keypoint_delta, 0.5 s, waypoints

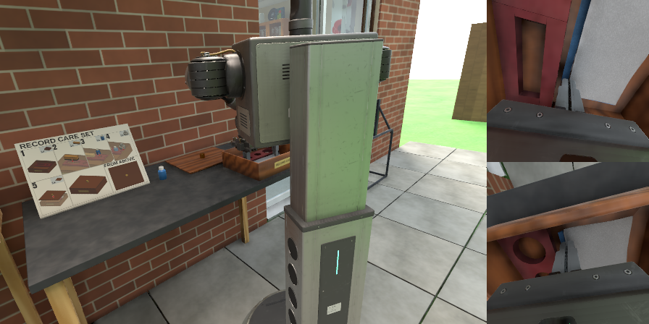R 143 462 1349, 0 100 0, 65 0 -76, 2. L -12 461 1223, 0 100 0, 64 0 -77, 2. Base. Camera 491, -2 35 94, 100 7 0

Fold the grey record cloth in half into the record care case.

R499500500489500513513501485 L500500500510500488489500513 B500500500
